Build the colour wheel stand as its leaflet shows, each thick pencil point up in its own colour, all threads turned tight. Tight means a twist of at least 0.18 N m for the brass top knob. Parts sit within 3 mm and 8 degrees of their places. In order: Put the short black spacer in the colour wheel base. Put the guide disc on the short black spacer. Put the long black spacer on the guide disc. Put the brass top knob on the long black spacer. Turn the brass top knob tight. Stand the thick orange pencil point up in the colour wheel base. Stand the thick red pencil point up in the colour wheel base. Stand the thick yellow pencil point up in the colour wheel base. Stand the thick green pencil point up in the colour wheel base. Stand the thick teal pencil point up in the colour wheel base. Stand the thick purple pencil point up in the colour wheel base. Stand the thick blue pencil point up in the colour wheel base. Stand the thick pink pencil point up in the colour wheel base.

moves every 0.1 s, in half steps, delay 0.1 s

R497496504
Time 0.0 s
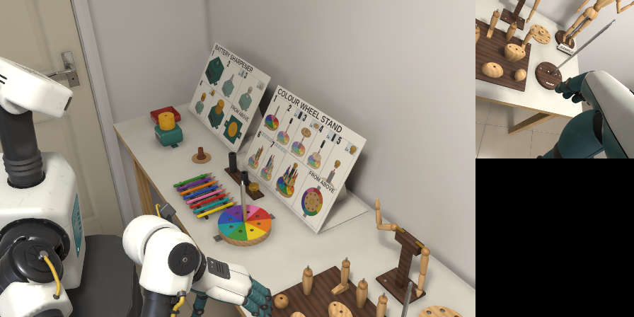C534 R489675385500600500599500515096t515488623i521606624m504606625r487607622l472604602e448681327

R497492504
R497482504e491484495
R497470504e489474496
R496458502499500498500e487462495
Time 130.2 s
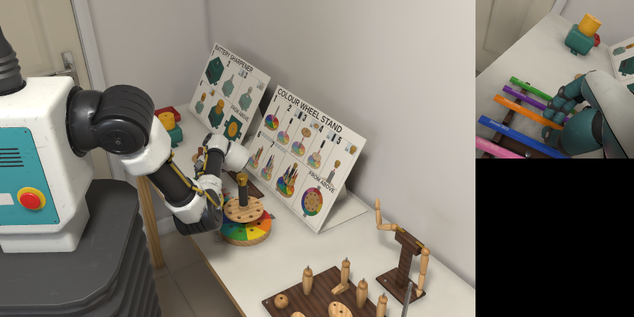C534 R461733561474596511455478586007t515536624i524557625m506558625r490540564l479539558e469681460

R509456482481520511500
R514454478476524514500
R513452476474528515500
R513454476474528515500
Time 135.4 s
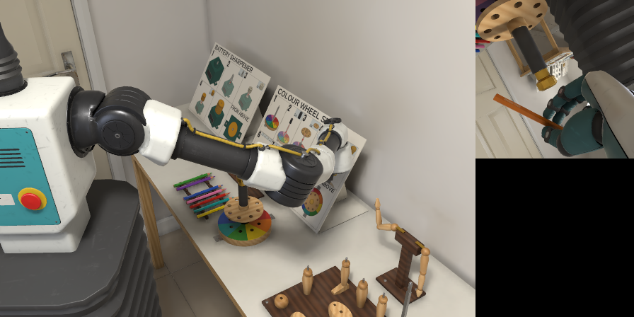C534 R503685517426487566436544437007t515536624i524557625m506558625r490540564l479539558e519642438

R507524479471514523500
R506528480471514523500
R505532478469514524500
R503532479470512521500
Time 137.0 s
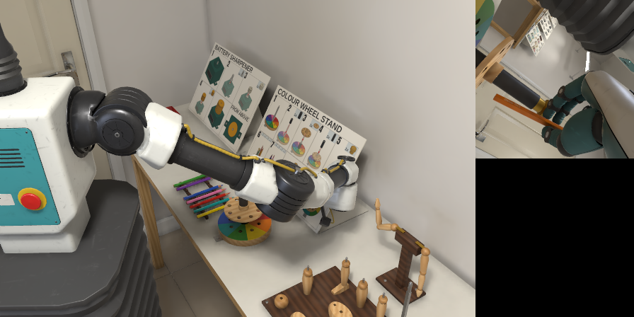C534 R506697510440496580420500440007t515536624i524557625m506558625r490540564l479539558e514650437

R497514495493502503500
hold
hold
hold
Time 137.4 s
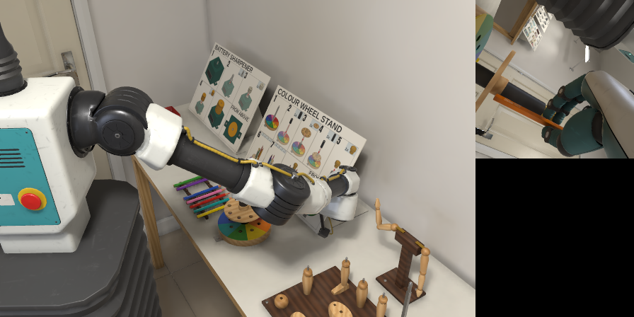C534 R507701509442498581419493442007t515536624i524557625m506558625r490540564l479539558e513653438

R500498496500502500500
R502502490
R505504487499502503500
R503504488
R502502495
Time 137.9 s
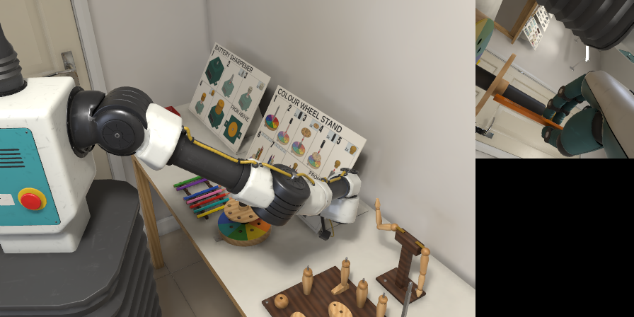C534 R508702507443498582418492443007t515536624i524557625m506558625r490540564l479539558e513653437

R499502498
hold
R499498498
R501496497
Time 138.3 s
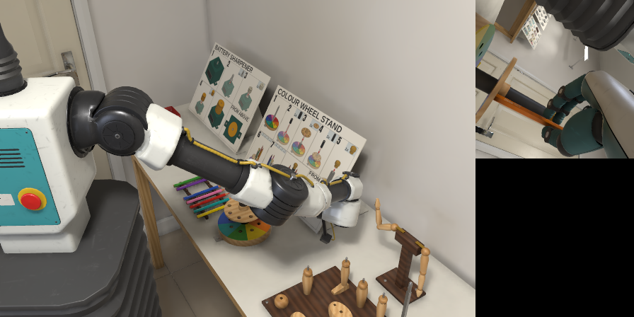C534 R508703506443497582418492443007t515536624i524557625m506558625r490540564l479539558e512654438

R503496496
R501498497
R499498498
R496498500499500498500
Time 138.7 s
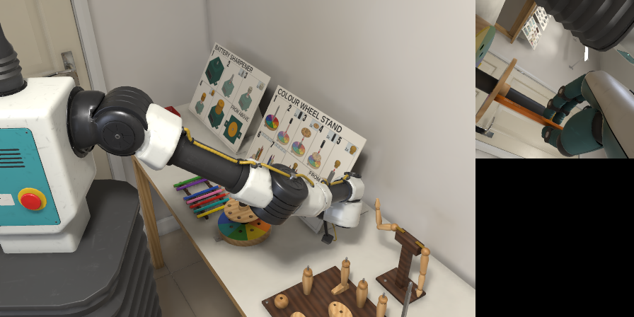C534 R509703506443498582418492443007t515536624i524557625m506558625r490540564l479539558e512654439

R490498503497500495500
R487498504495500489500
R481498507491502482500
R481498507490502480500
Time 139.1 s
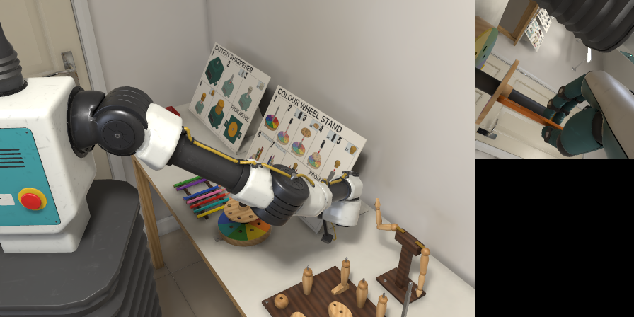C534 R508704506443501582418494443007t515536624i524557625m506558625r490540564l479539558e513653437

R481500507491500482500
R486502507493500486500
R489504505495500489500
R495510503497500493500
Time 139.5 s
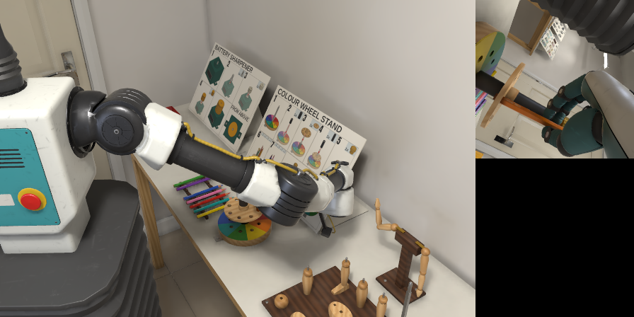C534 R505705508444513582417501444007t515536624i524557625m506558625r490540564l479539558e516648432

R496516502497500495500
R496524502
R498526501
R498524501
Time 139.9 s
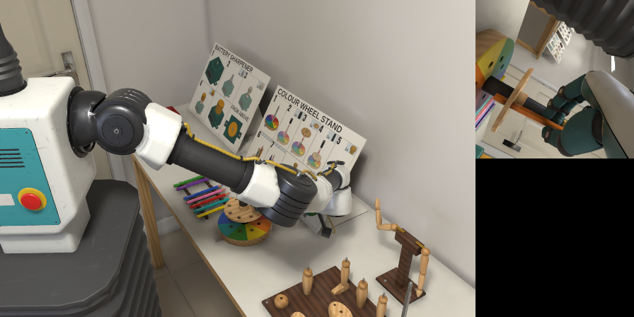C534 R505709508445516582417503444007t515536624i524557625m506558625r490540564l479539558e515649432

R496518502
R496512502
R497506499
R497500499
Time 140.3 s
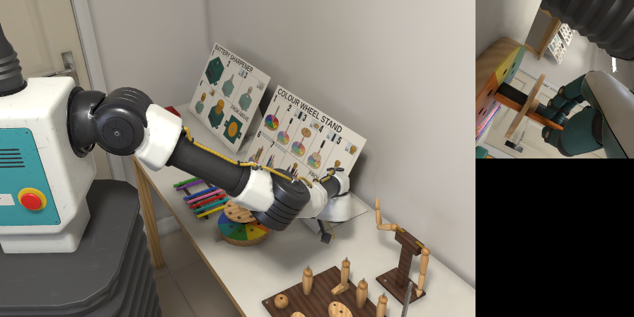C534 R505714508445516582417503444007t515536624i524557625m506558625r490540564l479539558e512654434

hold
hold
R498498501497500499500
R500500500
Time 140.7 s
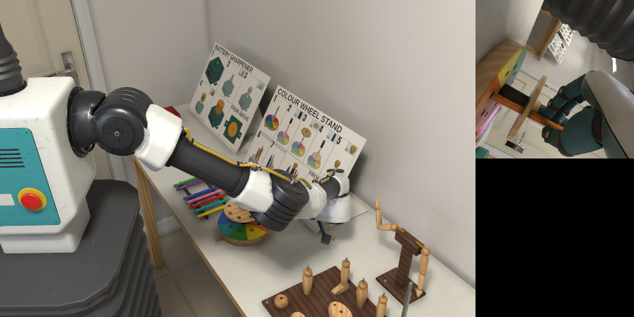C534 R505714508445516582417503444007t515536624i524557625m506558625r490540564l479539558e512654435

R498502501
R498504501
R498506501
R496506500
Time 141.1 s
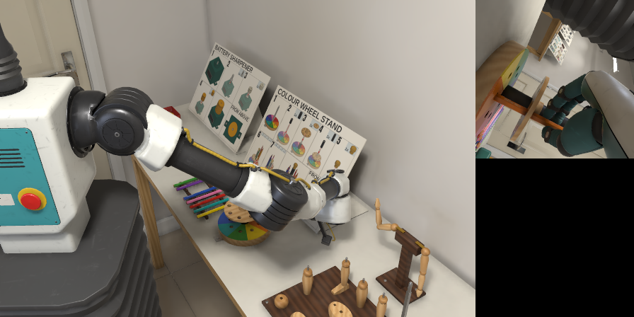C534 R505716508445517582417502444007t515536624i524557625m506558625r490540564l479539558e512655436

R496500500
R497492499
hold
R497492499
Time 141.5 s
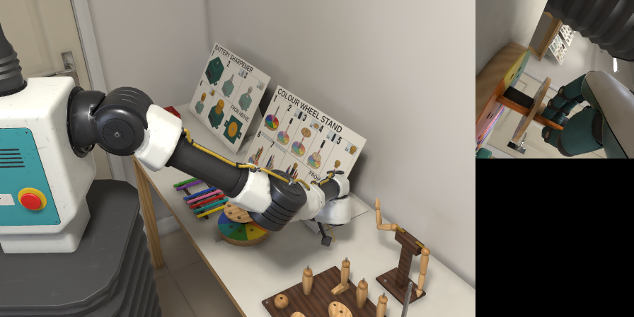C534 R505716508445517582417502444007t515536624i524557625m506558625r490540564l479539558e511655436

hold
hold
hold
R496502502
R496506502
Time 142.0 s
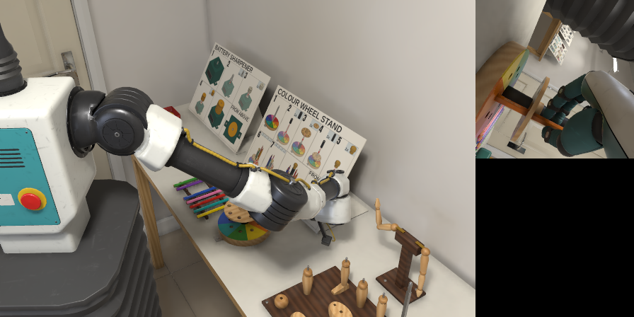C534 R505716508445517582417502444007t515536624i524557625m506558625r490540564l479539558e511655436

R498508501
R497508499r500500499l500500499
Rt500501500i500500501r500500499l500500499
Rt500499500i500501500m500501500r500500501l500500501
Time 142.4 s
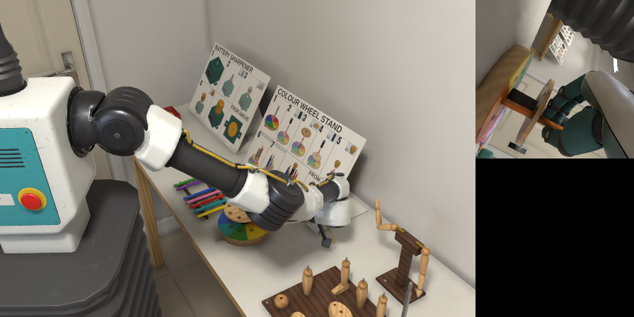C534 R505718508445517582417502444007t515536624i524557625m506558625r490540564l479539558e510657437

R498496501t500497500i500502500m500503500r500500501l500500501
hold
hold
Ri500501500r500500501
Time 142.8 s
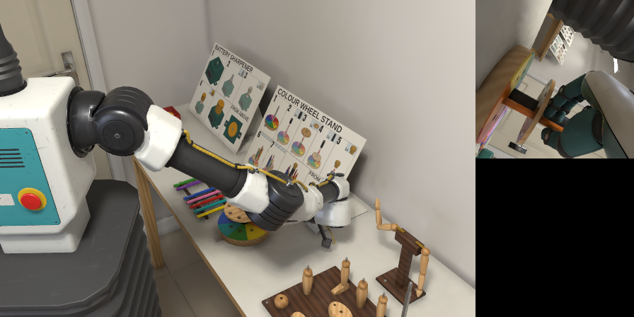C534 R505718508445517582417502444012t515533624i524559625m506561625r490540564l478539558e510657438

Ri500501500l500500501
Ri500501500r500500501
Ri500501500
Rr500500501
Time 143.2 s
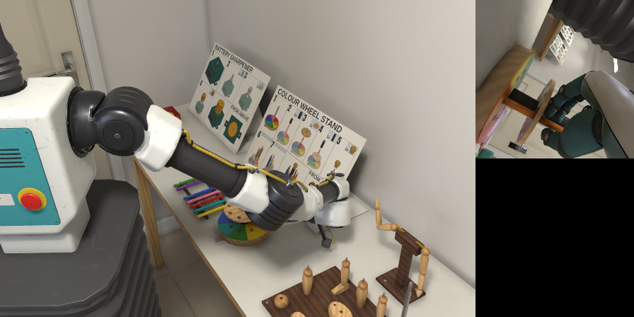C534 R505718508445517582417502444013t515533624i524560625m506561625r490540565l478539559e510657438

hold
hold
hold
R500492487504500500500
R501486475510496497500t500499500i500501500m500501500
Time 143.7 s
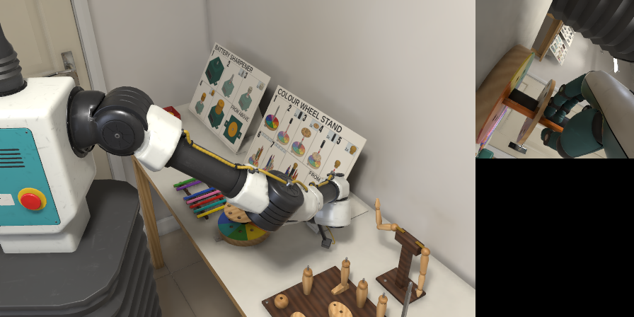C534 R505718508445517582417502444013t515533624i524561625m506561625r490540566l478539559e510657438

R496480469518492496500
R486478471528488493500
R476478474534486492500
R473478475536486492500
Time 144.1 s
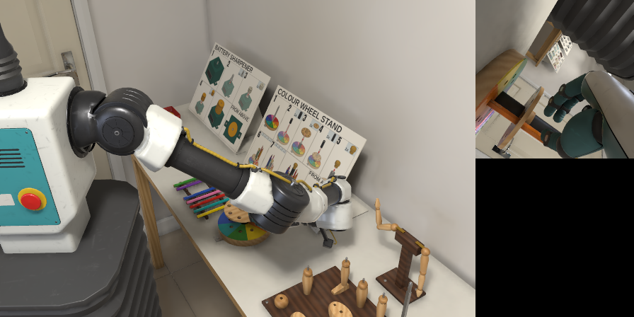C534 R504715502440507580421514440015t515532624i524562625m506562625r490540566l478539559e512654433

R472478478536486492500
R470478479536484492500
R471478481538484491500
R470480483536484492500
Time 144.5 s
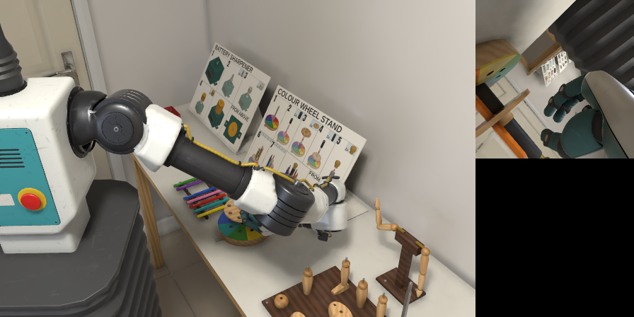C534 R498710498432491573429534438015t515532624i524562625m506562625r490540566l478539559e514651428

R469480486536484492500
R470480488536482492500
R470480488538482491500
R469480491536484492500
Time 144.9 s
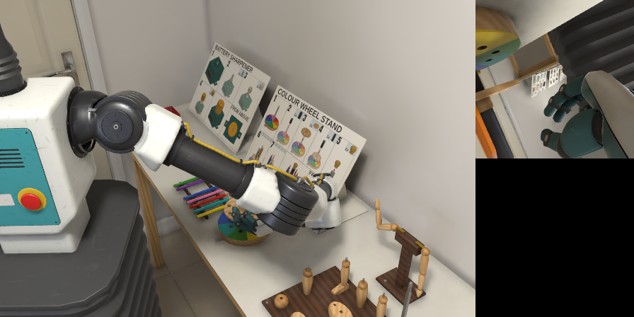C534 R492706494424478561438553442015t515532624i524562625m506562625r490540566l478539559e515648425

R469480491536484492500
R467480491536482492500
R467482491538482491500
R468482493535482490500
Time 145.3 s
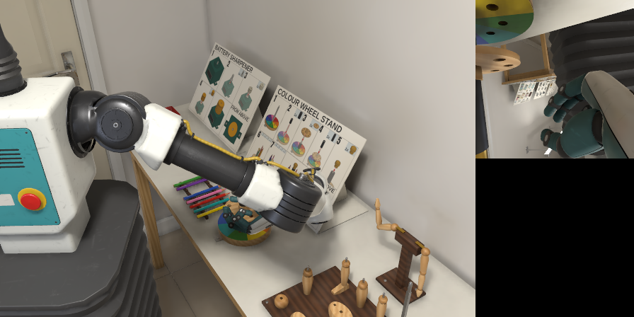C534 R486703491416469544448570451015t515532624i524562625m506562625r490540566l478539559e517646424

R471482494535482490500
R469482495535482490500
R470482497536482492500
R470482499536482492500
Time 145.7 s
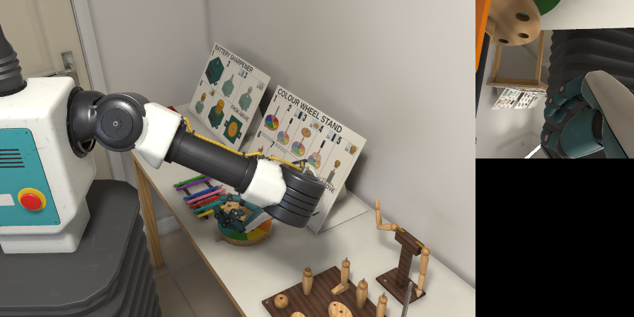C534 R480699489409466525459584465015t515532624i524562625m506562625r490540566l478539559e518643424

R470484499535482490500
R470484499535482490500
R469484500533482491500
R470484501533482491500
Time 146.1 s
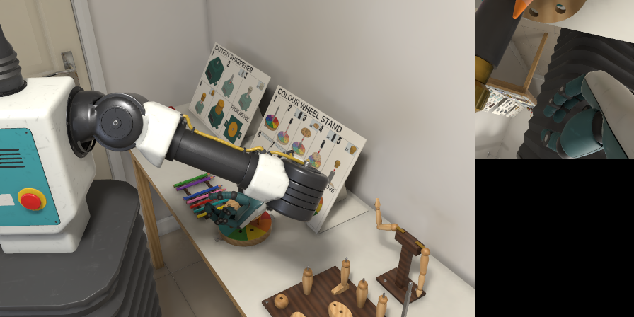C534 R474697488405468505468593483015t515532624i524562625m506562625r490540566l478539559e520640424

R470486503535480490500
R471486505535480490500
R471486505535480490500
R472488507535482490500
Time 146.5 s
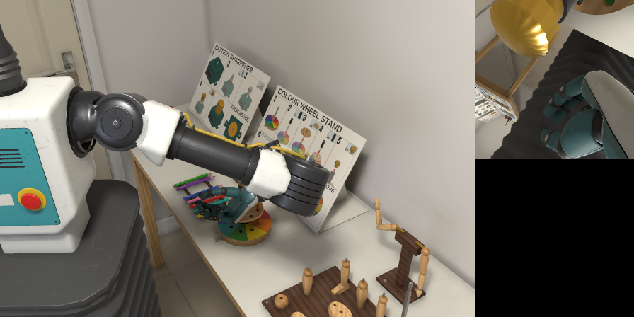C534 R468695488404476484475597502015t515532624i524562625m506562625r490540566l478539559e521638425

R472490507533482491500
R473490509533480491500
R472490511532480489500
R473492513534480488500
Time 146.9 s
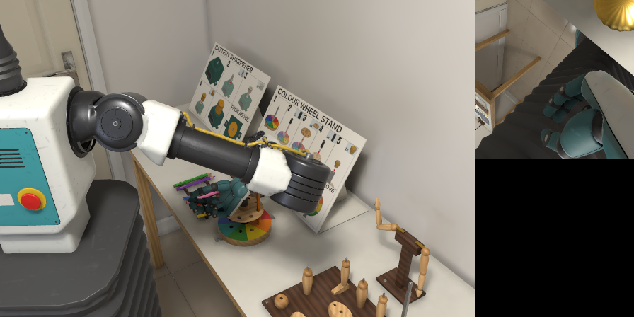C534 R463693488406488467480595522015t515532624i524562625m506562625r490540566l478539559e521637426

R473492513534480488500
R474494515534480488500
R475496517532480489500
R476498518532480489500
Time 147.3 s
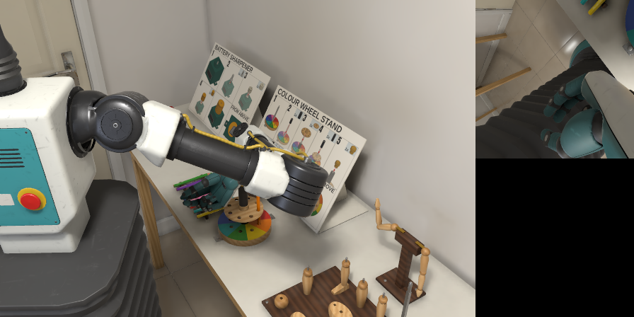C534 R459693490412505453483589542015t515532624i524562625m506562625r490540566l478539559e520639427

R476498520534478488500
R479500521532478489500
R479502526532480489500
R481506529531480487500
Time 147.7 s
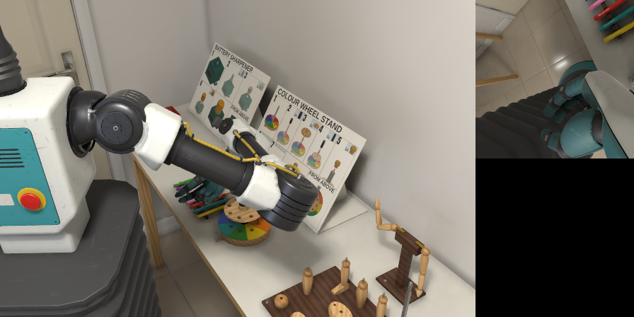C534 R455694494421524444482579559015t515532624i524562625m506562625r490540566l478539559e516648428

R483508533531478487500
R484510536531478487500
R486512540531478485500
R488516544531478485500
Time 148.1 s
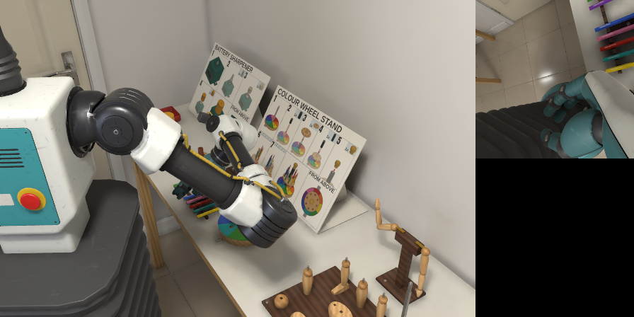C534 R453697501433543440479566572015t515532624i524562625m506562625r490540566l478539559e506661431

R490520549531476485500
R493524554532476483500
R496528560532476483500
R498530565529478482500
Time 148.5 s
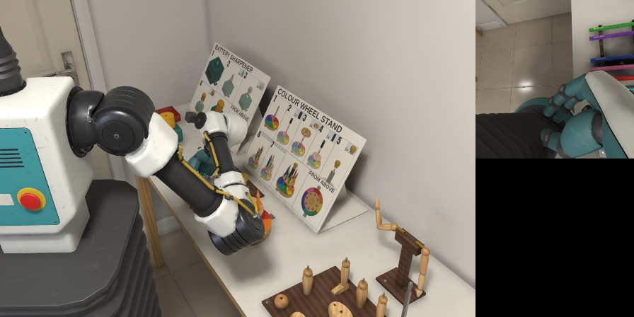C534 R452702511448563442473552581015t515532624i524562625m506562625r490540566l478539559e491675439

R503536574529476482500
R508540581528476480500
R512546590528476480500
R517548594525478479500
